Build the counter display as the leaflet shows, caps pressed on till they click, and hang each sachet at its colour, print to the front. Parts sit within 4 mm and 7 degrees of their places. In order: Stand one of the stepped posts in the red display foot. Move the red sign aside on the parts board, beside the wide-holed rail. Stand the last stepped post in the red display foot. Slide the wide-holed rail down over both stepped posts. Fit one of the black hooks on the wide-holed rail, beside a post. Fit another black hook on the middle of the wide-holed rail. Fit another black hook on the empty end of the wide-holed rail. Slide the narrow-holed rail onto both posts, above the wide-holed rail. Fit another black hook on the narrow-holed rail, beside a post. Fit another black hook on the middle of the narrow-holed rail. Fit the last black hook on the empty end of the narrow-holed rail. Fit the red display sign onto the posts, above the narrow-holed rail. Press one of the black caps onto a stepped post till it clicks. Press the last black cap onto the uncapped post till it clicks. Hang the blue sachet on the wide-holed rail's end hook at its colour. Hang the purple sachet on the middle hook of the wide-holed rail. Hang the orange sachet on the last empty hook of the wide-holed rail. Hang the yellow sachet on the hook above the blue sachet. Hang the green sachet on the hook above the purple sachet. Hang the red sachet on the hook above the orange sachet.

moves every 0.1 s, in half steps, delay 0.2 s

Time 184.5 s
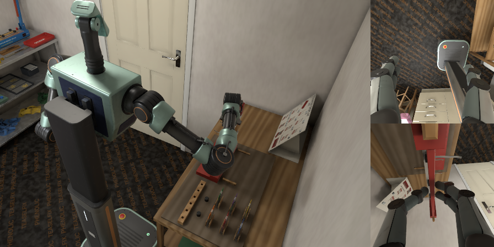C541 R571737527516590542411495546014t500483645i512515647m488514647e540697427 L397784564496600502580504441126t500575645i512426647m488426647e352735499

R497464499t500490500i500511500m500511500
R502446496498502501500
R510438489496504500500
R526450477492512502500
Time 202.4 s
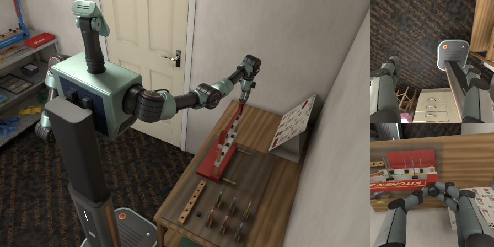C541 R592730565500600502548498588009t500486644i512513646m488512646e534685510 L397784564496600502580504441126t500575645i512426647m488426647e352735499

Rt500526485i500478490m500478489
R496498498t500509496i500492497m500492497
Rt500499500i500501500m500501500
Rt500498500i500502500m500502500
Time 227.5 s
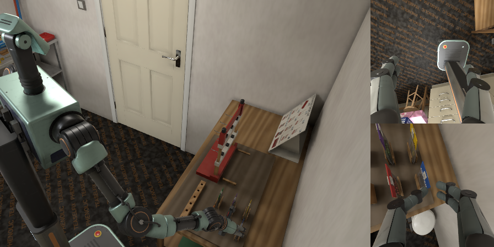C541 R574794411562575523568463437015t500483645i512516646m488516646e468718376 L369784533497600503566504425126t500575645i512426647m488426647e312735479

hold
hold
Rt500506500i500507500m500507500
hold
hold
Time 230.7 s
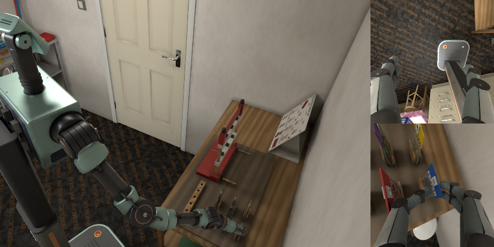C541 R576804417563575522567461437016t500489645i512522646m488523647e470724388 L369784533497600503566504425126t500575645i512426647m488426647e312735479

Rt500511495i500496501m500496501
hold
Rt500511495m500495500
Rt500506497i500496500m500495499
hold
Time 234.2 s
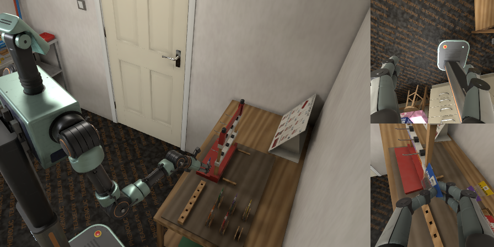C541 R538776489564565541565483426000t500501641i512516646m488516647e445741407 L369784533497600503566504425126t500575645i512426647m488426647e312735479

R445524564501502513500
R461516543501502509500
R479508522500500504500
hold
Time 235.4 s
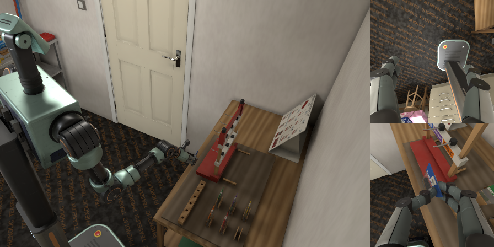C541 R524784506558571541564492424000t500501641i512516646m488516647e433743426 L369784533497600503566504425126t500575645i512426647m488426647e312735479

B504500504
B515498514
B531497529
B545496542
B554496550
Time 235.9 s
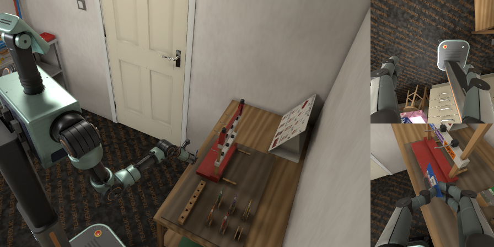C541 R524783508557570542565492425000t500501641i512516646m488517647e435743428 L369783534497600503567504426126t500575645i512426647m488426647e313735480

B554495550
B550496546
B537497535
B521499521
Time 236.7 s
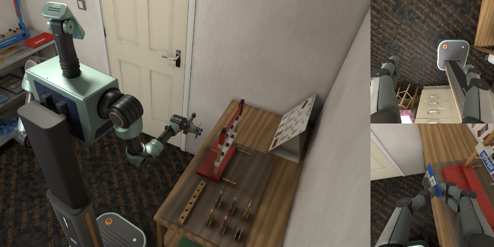C541 R532784561547571552579492439000t500501641i512516646m488517647e460743462 L375784555496600502581504441126t500575645i512426647m488426647e329735488

hold
hold
hold
hold
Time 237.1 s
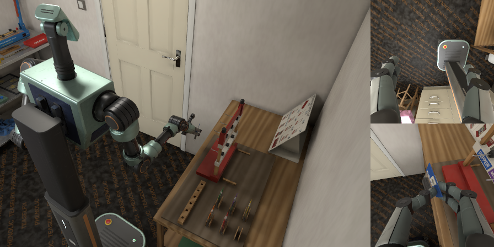C541 R531783559548570553579492439000t500501641i512516646m488517647e460743462 L374783553497600503580504441126t500575645i512426647m488426647e330736488

hold
hold
R521502504495504499500
R547506511487510498500
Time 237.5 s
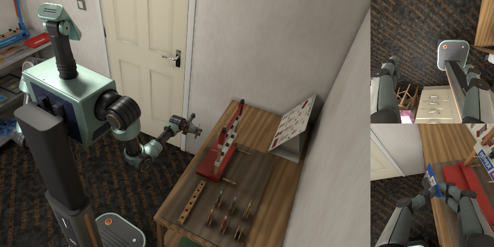C541 R532784560548570553579492439000t500501641i512516646m488517647e460743462 L374784553496600502580504441126t500575645i512426647m488426647e330735488

R572506514480514498500
R582506515475518497500
R586504513473520498500
R580502508476518499500
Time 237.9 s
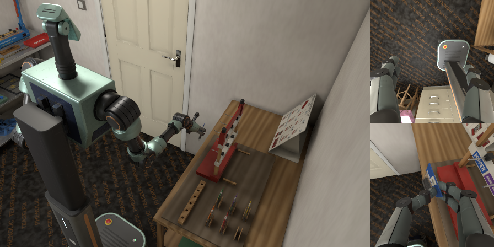C541 R540785561551574544575486436000t500501641i512516646m488517647e466740469 L374784554496600502580504441126t500575645i512426647m488426647e330735488

R563498496483514499500
R543498490490508499500
R526500489495504499500
R517500490
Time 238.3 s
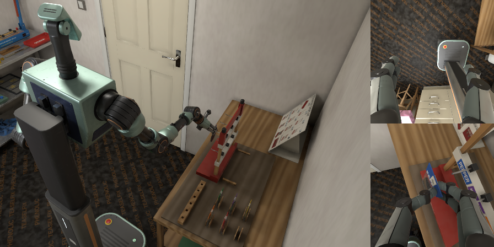C541 R557786563556579524567474430000t500501641i512516646m488517647e479732483 L374784554496600502580504441126t500575645i512426647m488426647e330735488

R509498492
R504498495
hold
R499498498
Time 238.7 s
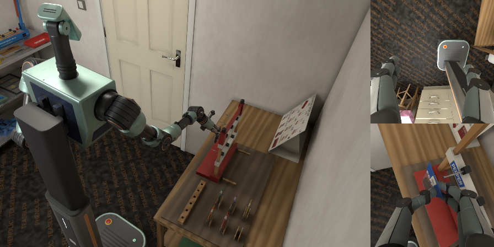C541 R561786561557579521565472430000t500501641i512516646m488517647e482730484 L374784553496600502580504441126t500575645i512426647m488426647e330735488

hold
hold
R509500495500496500500
R518502491498494501500
R519502489
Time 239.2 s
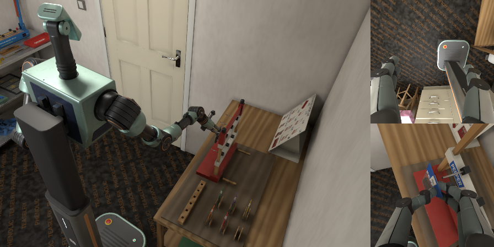C541 R562787561557579521565472430000t500501641i512516646m488517647e482730484 L374784554496600502580504441126t500575645i512426647m488426647e330735488

R513502490
R507500493
R509498495
R510498494
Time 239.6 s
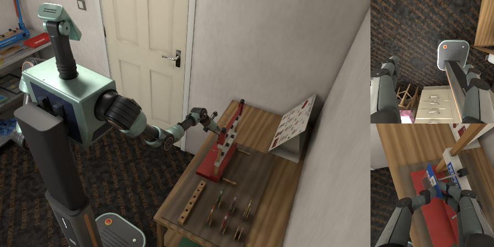C541 R565788559556580522567472432000t500501641i512516646m488517647e485729483 L374784553496600502580504441126t500575645i512426647m488426647e330735488

R511500491
R507498493
R502498496
hold
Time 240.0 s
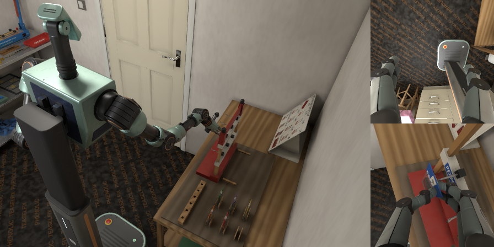C541 R567788558556580522567472432000t500501641i512516646m488517647e486729483 L374784554496600502580504441126t500575645i512426647m488426647e330735488

hold
hold
hold
R497496499
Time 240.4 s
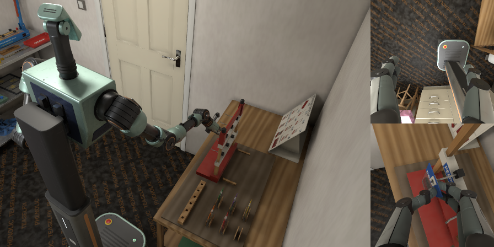C541 R568788558556580522567472432000t500501641i512516646m488517647e486729483 L374784553496600502580504441126t500575645i512426647m488426647e330735488

hold
R497498499
hold
hold
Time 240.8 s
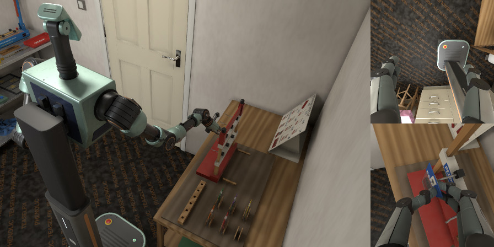C541 R568788558556580522567472432000t500501641i512516646m488517647e486729483 L374784553496600502580504441126t500575645i512426647m488426647e330735488

hold
R506498494500500496500
R514500489499500494500
R521504485498496492500
R524502485498492492500
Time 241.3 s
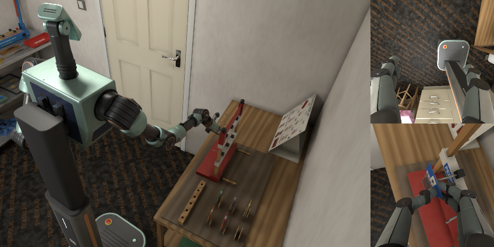C541 R568788558557579522567471432000t500501641i512516646m488517647e486729483 L374784553496600502580504441126t500575645i512426647m488426647e330735488

R518504487
R509502492
R502500496
hold
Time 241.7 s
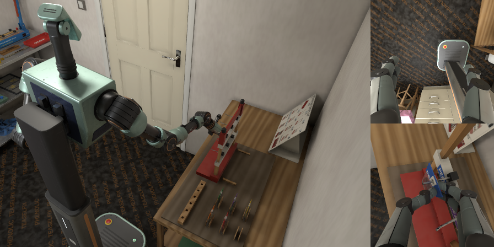C541 R572789555560577523568467434000t500501641i512516646m488517647e488728481 L374784553496600502580504441126t500575645i512426647m488426647e330735488

hold
R499498498500498500500t500490505i500504500m500505500
Rt500489505i500503499m500504499
Rt500489505i500503499
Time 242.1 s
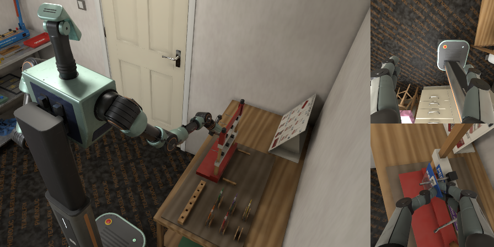C541 R573789555560577523568467434000t500501641i512516646m488517647e488728481 L374784554496600502580504441126t500575645i512426647m488426647e330735488

Rt500491503i500505500m500504500
Rt500496501i500505501
Rt500499499
Rt500501499m500501500
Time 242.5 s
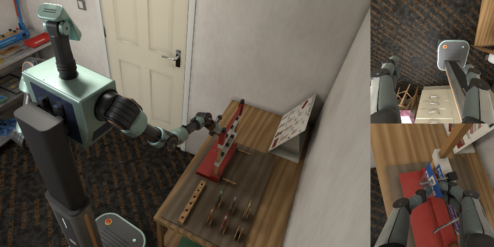C541 R573789555559577523569467435012t500490646i512519645m488520646e488728481 L374784553496600502580504441126t500575645i512426647m488426647e330735488

hold
hold
hold
hold
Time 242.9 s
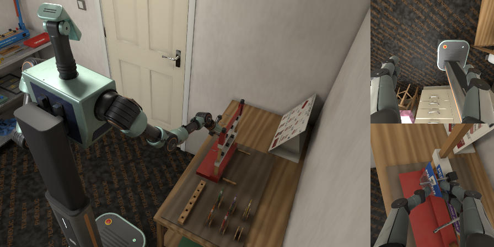C541 R573789555559577523568467435016t500489646i512523646m488522647e488728481 L374784553496600502580504441126t500575645i512426647m488426647e330735488

hold
hold
hold
hold
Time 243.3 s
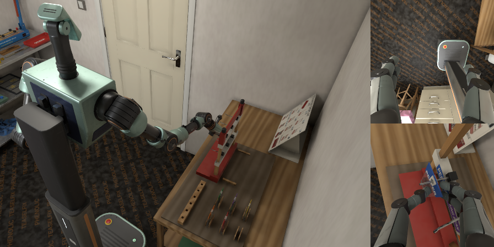C541 R573789555559577523569467435016t500489646i512523646m488522647e488728481 L374784553496600502580504441126t500575645i512426647m488426647e330735488

hold
hold
hold
hold
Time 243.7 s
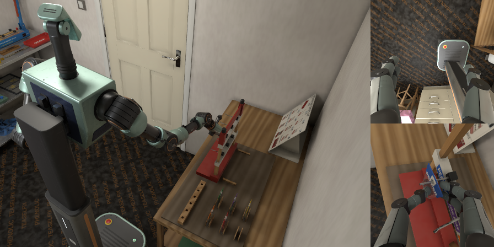C541 R573789555559577523569467435016t500489646i512523646m488522647e488728481 L374784553496600502580504441126t500575645i512426647m488426647e330735488

hold
hold
hold
hold
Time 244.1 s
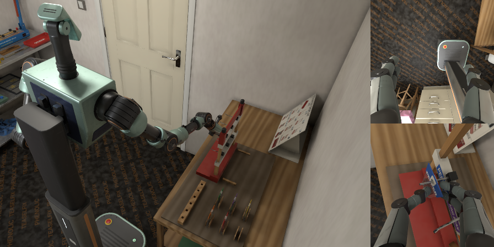C541 R573789555559577523569467435016t500489646i512523646m488522647e488728481 L374784553496600502580504441126t500575645i512426647m488426647e330735488

hold
hold
hold
hold
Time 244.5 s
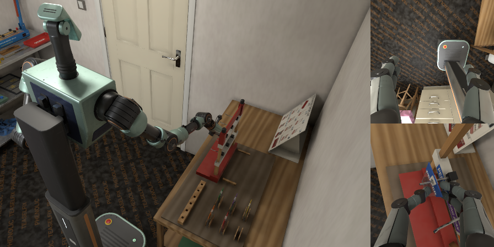C541 R573789555559577523569467435016t500489646i512523646m488522647e488728481 L374784553496600502580504441126t500575645i512426647m488426647e330735488

hold
hold
R493480488
R486462478500502500500
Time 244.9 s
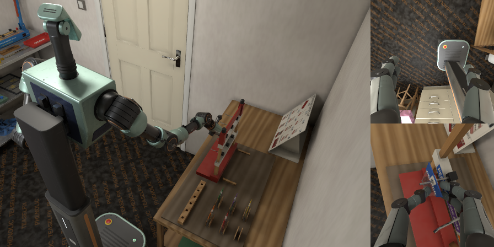C541 R573789555559577523569467435016t500489646i512523646m488522647e488728481 L374784553496600502580504441126t500575645i512426647m488426647e330735488

R479452470502502499500
R471450471507500496500
R442458467516500492500
R416468462524502490500
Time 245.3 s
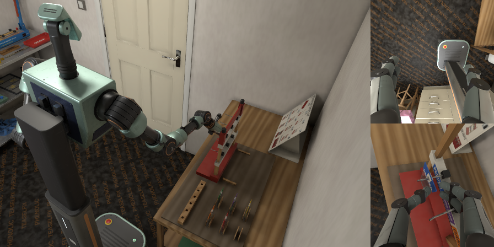C541 R571784552560577523568467434016t500489646i512523646m488523647e486732476 L374784554496600502580504441126t500575645i512426647m488426647e330735488

R406480445527506490500
R411488428526508493500
R424500410522512498500
R444506401518512498500
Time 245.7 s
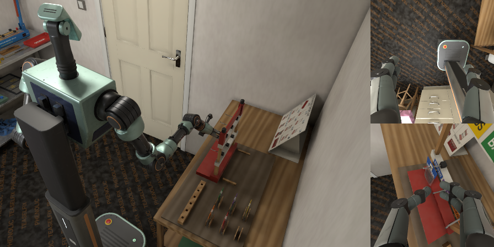C541 R556776544564569533565473429016t500489646i512523646m488523647e474741459 L374784553496600502580504441126t500575645i512426647m488426647e330735488

R464512391512512497500
R481514385508510498500
R497514387502506496500
R507516385497504495500
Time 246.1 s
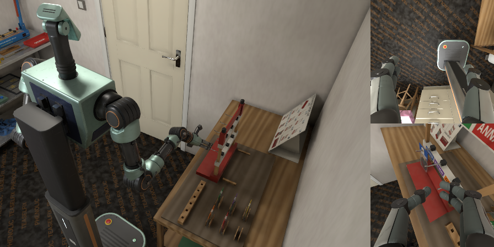C541 R544777524569563536559482421016t500489646i512523646m488523647e463742435 L374784553496600502580504441126t500575645i512426647m488426647e330736488

R520516387491500494500
R530516388490496495500
R535518392486494497500
R539522392485492498500
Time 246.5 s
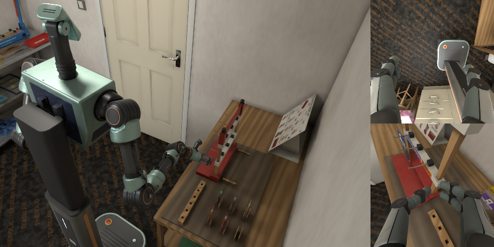C541 R545781500571561534556479420016t500489646i512523646m488523647e469732410 L374784553496600502580504441126t500575645i512426647m488426647e330736488

R544522396483492499500
R548520398482494502500
R549520400482494504500
R550520401482494504500
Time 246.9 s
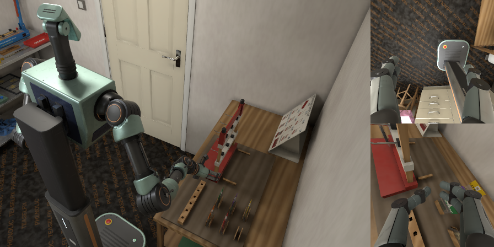C541 R553785478571563532560470426016t500489646i512523646m488523647e485712394 L374784553496600502580504441126t500575645i512426647m488426647e330735488

R550518401481496507500
R547516408484498508500
R538512428486498508500
R528510450490498506500
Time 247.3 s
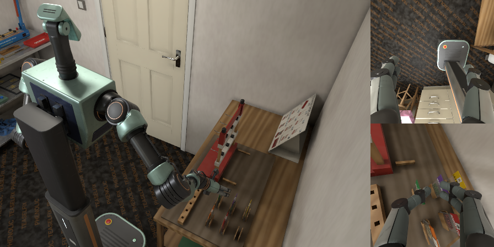C541 R564790457567570526564464432016t500489646i512523646m488523647e501692391 L374784553496600502580504441126t500575645i512426647m488426647e330735488

R514508477493498504500
R506508494
R500506504500500500500
hold
